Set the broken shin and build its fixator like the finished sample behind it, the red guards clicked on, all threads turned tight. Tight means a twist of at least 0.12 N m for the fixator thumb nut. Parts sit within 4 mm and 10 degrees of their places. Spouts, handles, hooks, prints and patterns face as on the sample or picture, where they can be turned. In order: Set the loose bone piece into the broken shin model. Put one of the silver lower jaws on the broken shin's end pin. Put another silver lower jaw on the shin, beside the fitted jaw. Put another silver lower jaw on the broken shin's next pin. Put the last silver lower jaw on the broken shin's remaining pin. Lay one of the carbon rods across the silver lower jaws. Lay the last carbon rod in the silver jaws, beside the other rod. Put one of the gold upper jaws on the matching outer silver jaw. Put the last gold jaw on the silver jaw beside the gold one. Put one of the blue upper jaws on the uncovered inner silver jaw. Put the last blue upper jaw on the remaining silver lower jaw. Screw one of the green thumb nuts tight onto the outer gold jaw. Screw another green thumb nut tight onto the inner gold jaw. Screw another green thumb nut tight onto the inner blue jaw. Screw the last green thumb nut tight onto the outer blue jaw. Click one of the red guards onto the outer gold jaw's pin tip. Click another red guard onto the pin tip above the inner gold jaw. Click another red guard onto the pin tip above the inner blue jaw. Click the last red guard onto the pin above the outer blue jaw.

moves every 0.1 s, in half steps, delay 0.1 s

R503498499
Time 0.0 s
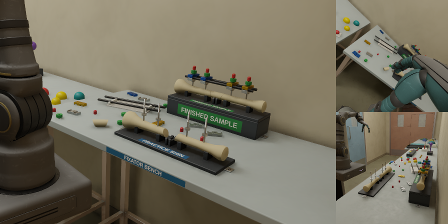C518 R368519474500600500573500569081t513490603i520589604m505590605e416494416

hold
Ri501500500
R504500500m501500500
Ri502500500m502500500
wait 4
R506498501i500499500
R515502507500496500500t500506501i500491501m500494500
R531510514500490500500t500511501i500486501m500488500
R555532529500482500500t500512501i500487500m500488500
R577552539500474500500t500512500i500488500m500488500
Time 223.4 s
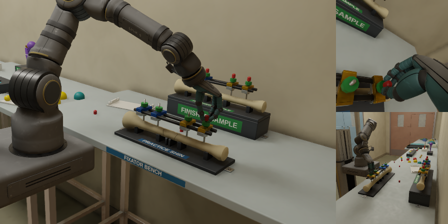C518 R529573464500600500596500527010t512528605i520550605m505551605e435502481

R506470501m500504500e499504509
R515470502i500503500e513520529
R522480506t501499500e538564577
R521490508e540572580
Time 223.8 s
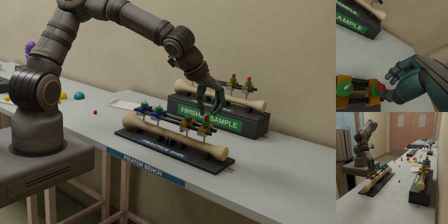C518 R531568464500600500596500527020t512523605i520556605m505555605e435503483

Re526550553
hold
R501498498
hold
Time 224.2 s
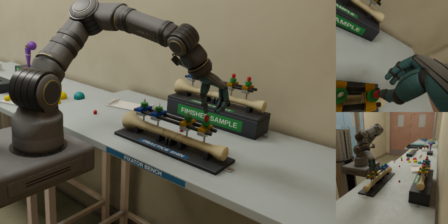C518 R533568465500600500596500527020t513523605i520556605m505555605e440513493

hold
R500490500
R500474500
R500448500
R500428500
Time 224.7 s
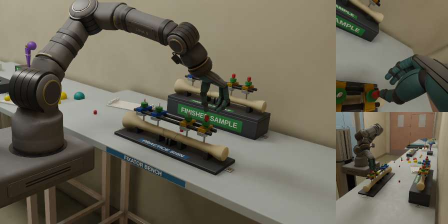C518 R533566465500600500596500527020t513523605i520555605m505555605e440512493

R500428500
R500444500e500496496
R502468501
R503486499
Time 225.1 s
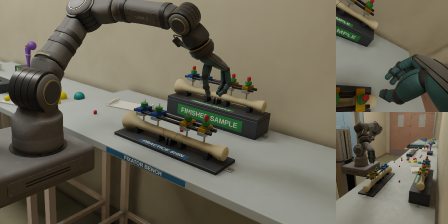C518 R532554465500600500596500527020t513523605i520555605m505555605e439510491

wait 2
R500500500
hold
R499496502
R497488505499498497500
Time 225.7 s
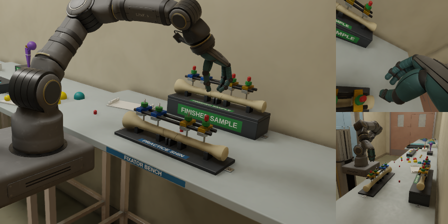C518 R533552465500600500596500527020t513523605i520556605m505555605e439510491

R494474510499498495500
R491458515498498492500e472486497
R488444521497498489500e461480495
R481430524498496487500e451476489
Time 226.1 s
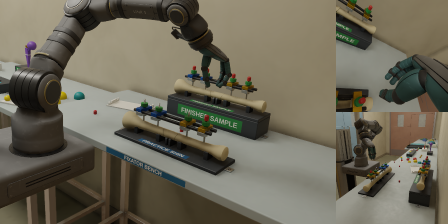C518 R532548466503600499596497528020t513523605i520555605m505555605e437509492

R475420522498496485500e443472486
R470414519500498484500e436470478
R467412513503498483500e433468469
R466416505506500483500e433468457
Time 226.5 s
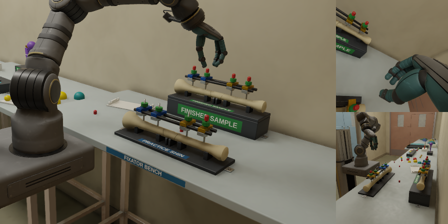C518 R528534470513599498595488530020t513523605i520556605m505555605e427504489

R468424495509500485500e439468447
R473438486512500488500e447468437
R481454477512502491500e459470429
R490474470512502496500e471474424
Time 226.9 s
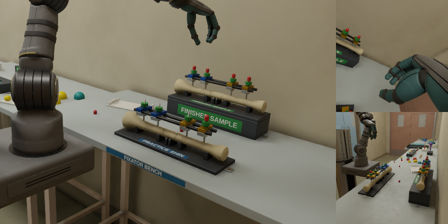C518 R522520470522597504593477529020t513523605i520555605m505555605e415499480

R501496468513502501500e487480422
R513520471512502507500e502484424
R523540474508502510500e516488428
R530556481503502514500e527492439
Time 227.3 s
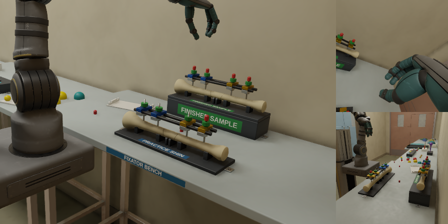C518 R521518465523597511593475526020t513523605i520555605m505555605e412494466

R533570487500502516500e537496450
R534578497497502517500e543498460
R533584504494500517500
R532582510491500515500
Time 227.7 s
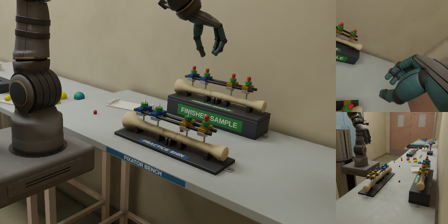C518 R526529462514598512596483524020t513523605i520556605m505555605e418493456

R526578511489498514500
R521570515488498512500
R517560515489498510500e534506502
R513548513490498508500e528506508
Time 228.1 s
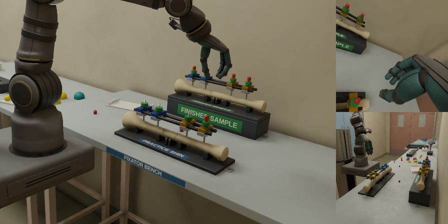C518 R531544463505600506596494526020t513523605i520556605m505555605e426494453

R510536511491498506500
R506524506
R502512504
hold
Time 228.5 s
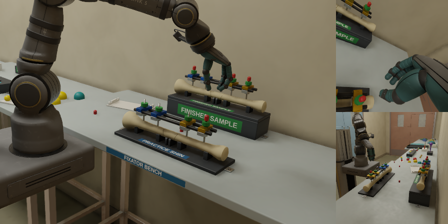C518 R533552465500600501596500527020t513523605i520556605m505555605e431495454

hold
hold
R502512501
R503528502
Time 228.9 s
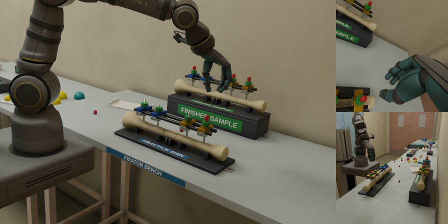C518 R533552465500600500596500527020t513523605i520556605m505555605e431495454

R505556503499500502500
R506572501
R504570500
R504552500
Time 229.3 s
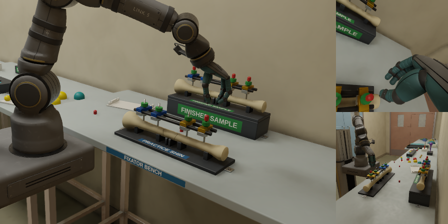C518 R533562465499600500596501527020t513523605i520556605m505555605e433496454

R502532501
R502524501
R500520500
R500518500
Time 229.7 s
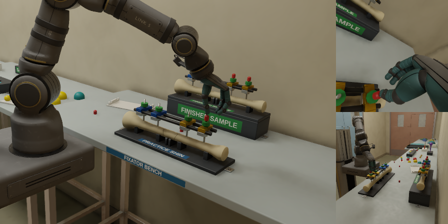C518 R534569465500600500596500527020t513523605i520556605m505555605e435496454

R499520502
R502526501
hold
hold
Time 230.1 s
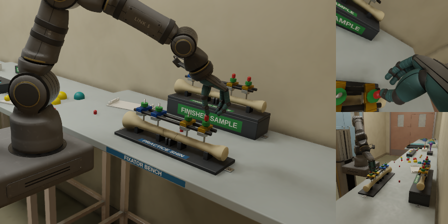C518 R533569465500600500596500527019t513524604i520555605m505555605e436496454

Rt499498501
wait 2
R501510503
R501496505t498498501
R498488515
R494486529
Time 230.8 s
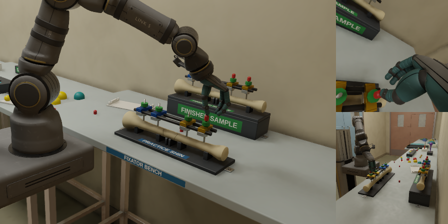C518 R533569465499600500596501527019t512524604i520556605m505555605e436497454

R484500558t501500500
R476524586t501499500i500502500m500502501
R470544603
R469554610m500502500
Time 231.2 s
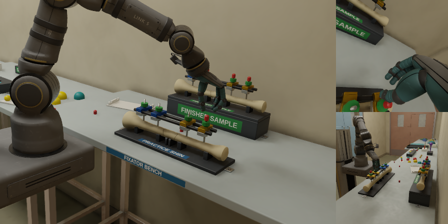C518 R531569474499600500596501527021t512522605i520556605m505555605e434496456

R467558609
R469560610500498500500
R467562609
R471564606
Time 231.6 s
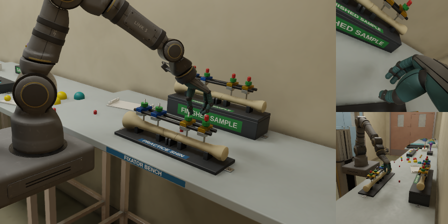C518 R525579494499600500596501527024t512521605i520557605m505557605e435497461

R471566602
R473566596
R479556574
R485540547
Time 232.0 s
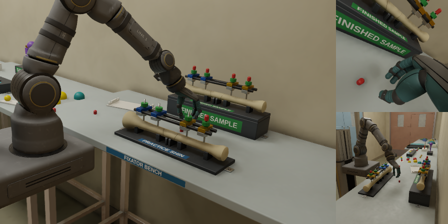C518 R519591513499600500596501528024t512521605i520557605m505557605e438500472

R494522522
hold
hold
hold
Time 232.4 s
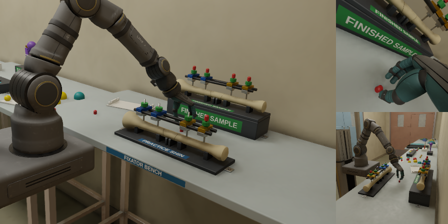C518 R517597519499600500596501528024t512521605i520557605m505557605e439502478

R501508498
R501516498
R501524498
R501526498t500505500i500497500m500498500
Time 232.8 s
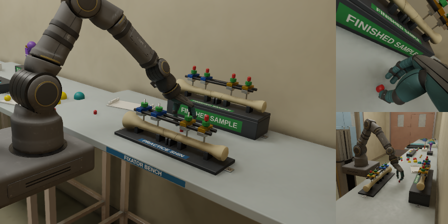C518 R517598519500600500596500528024t512521605i520557605m505557605e439503478

R501526498500502500500t500507500i500495500m500495500
R500522500t500507499i500495500
R500514500t500506499i500494500m500495500
Rt500505500i500494500m500495500
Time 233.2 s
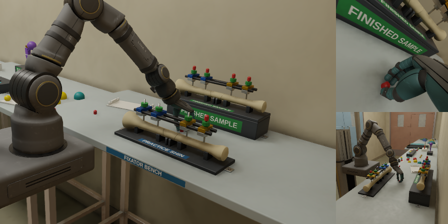C518 R517603519499600500596501527013t513528605i520553606m505553605e440505481

Ri500494500m500495500
Rt500498500i500499499m500495500
Rt501503499i499497499m500499500
Rt501508498i499496499m500499499
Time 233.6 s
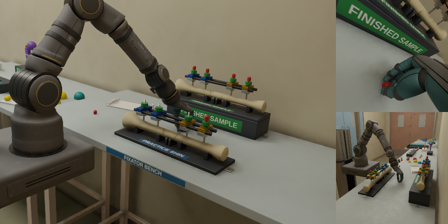C518 R517603519500600500596500527008t512528605i521549606m505548606e440505482

Rt501513496i499494498m500498498
R501498498t501513496m500496498
R501486498i498493498m500495498
R500468496500498500500
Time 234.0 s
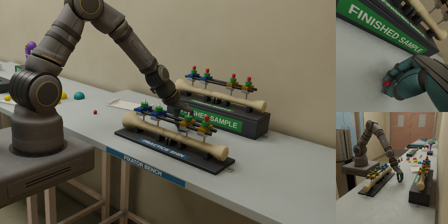C518 R517603519500600500596500527005t512531604i521548605m506549605e440505482

R501446475500490500500
R501430452500480500500
R501420426500472500500
R500416411500466500500e468468401
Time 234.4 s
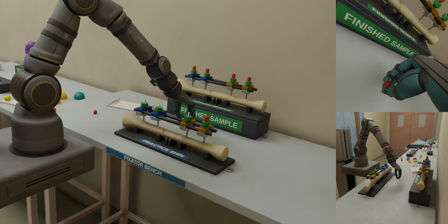C518 R517593513500600500594500534005t512531604i520549606m506549605e439501473

R501416402499462502500
R501416402500458500500
R502418401500458500500
R502422401502456501500
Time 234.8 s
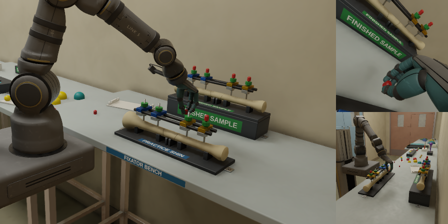C518 R517578495500600499583501555005t512531604i520549606m506549605e432496457

R502428401502458501500
R501436405502460501500
R502460427500470500500
R501486452500480500500
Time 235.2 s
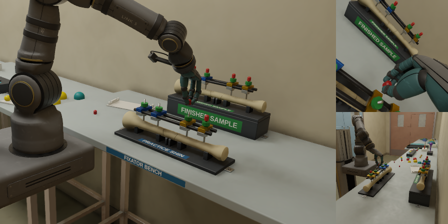C518 R517565478500600500567500574005t512531604i520549606m506549605e428494454

R503516476
R501530491
R501526498
hold
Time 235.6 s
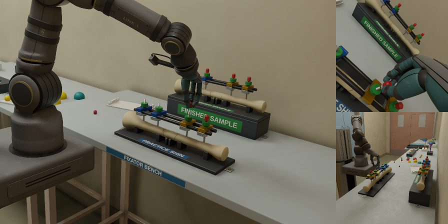C518 R518568473500600500562500578005t512531604i520549606m506549605e430495452

hold
hold
R502502501503500499500
R500502500507500500500
R501502498512500500500
